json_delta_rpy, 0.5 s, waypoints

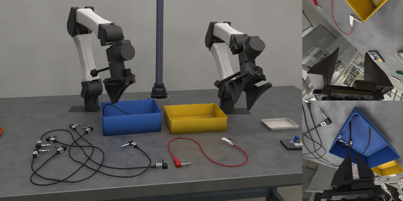R 238 -171 960, 19 18 -97, -88 47 -9, 14. L 292 298 974, 75 -1 -66, -41 78 -47, 75. Camera 1325 5 1369, -94 -3 -35, -3 100 0

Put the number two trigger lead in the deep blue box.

{"right": {"position": {"x": -7.7, "y": 44.5, "z": 39.0}, "rotation": {"roll": 6.8, "pitch": 8.3, "yaw": -32.6}, "grip": 0.62}, "left": {"position": {"x": 0.0, "y": -0.1, "z": -0.1}}}
